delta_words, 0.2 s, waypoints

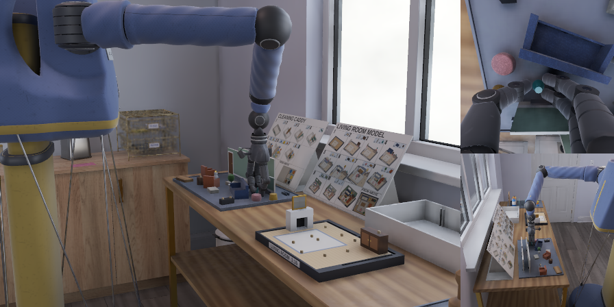R 98 477 1881, -1 100 2, -37 -2 93, 17, tips 0 -21 177, 15 18 178, -15 18 178. Base. Camera 508, 0 18 98, 100 2 0

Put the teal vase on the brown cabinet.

R left 1 down 4 away 1 tipleft 1 close 17t500515494i500488496m500488496 B500501500
